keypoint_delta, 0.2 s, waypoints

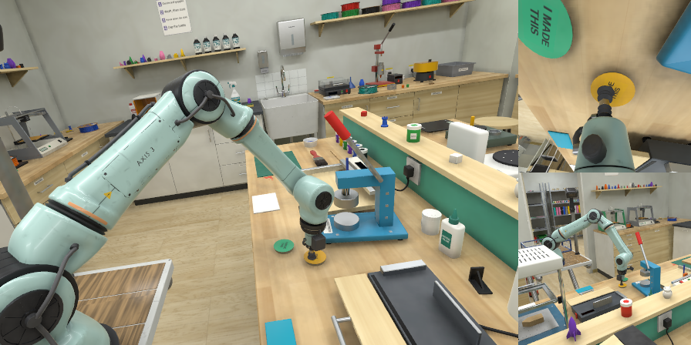R 72 554 658, -11 99 -2, 92 10 38, 40. Camera 1423, -5 39 92, 99 13 0

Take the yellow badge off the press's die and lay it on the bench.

R500490500
